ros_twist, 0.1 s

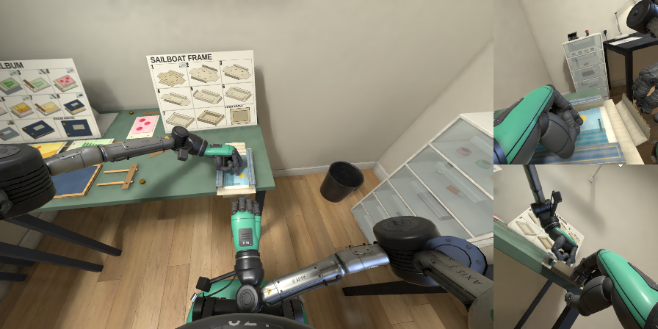R 372 30 10, 79 8 -61, 61 5 79, 23, tips 15 28 124, 21 66 126, 4 65 125, -12 67 121, -28 68 109. L 506 43 15, -30 -44 -85, -32 88 -34, 0, tips 21 -44 80, 17 -47 124, 6 -44 74, -10 -40 66, -22 -39 60. Base. Head 1 41. Camera 156 1 490, 63 1 -77, 1 -100 0

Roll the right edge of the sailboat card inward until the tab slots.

right_twist: {linear: {x: 0.041, y: 0.002, z: 0.001}, angular: {x: 0.00, y: -0.07, z: -0.05}}
right_gripper: {position: 0.022}
right_thumb: {thumb_x: 0.000, thumb_y: 0.000, thumb_z: 0.000}
right_index: {index_x: 0.000, index_y: 0.000, index_z: 0.000}
right_middle: {middle_x: 0.000, middle_y: 0.000, middle_z: 0.000}
right_ring: {ring_x: 0.000, ring_y: 0.000, ring_z: 0.000}
right_little: {little_x: 0.000, little_y: 0.000, little_z: 0.000}
left_twist: {linear: {x: 0.000, y: 0.000, z: -0.043}, angular: {x: 0.00, y: 0.00, z: 0.00}}
left_gripper: {position: 0.000}
left_thumb: {thumb_x: 0.000, thumb_y: 0.000, thumb_z: 0.000}
left_index: {index_x: 0.000, index_y: 0.000, index_z: 0.000}
left_middle: {middle_x: 0.000, middle_y: 0.000, middle_z: 0.000}
left_ring: {ring_x: 0.000, ring_y: 0.000, ring_z: 0.000}
left_little: {little_x: 0.000, little_y: 0.000, little_z: 0.000}
cmd_vel: {linear: {x: 0.000, y: 0.000}, angular: {z: 0.00}}
head: {pan: 0.00, tilt: 0.00}
